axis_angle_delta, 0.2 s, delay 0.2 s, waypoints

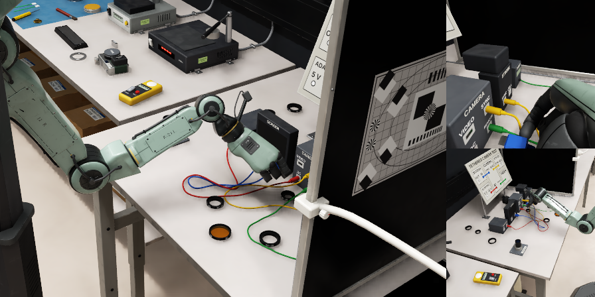R 365 -618 79, 40 -40 -83, -70 -71 0, 6, tips 23 39 128, 24 74 130, 8 54 76, -14 51 67. Base. Camera -1091 -648 1098, 83 10 -55, 15 -99 5

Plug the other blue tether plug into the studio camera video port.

position: 1.1 -1.7 -1.1; rotation: 0.16 0.36 -0.92 5.7; gripper: 0.0; thumb: 0.1 0.8 -0.3; index: 0.1 -0.8 -0.4; middle: 0.0 0.0 0.1; ring: 0.0 0.0 0.0
base: 0.0 0.0 0.0
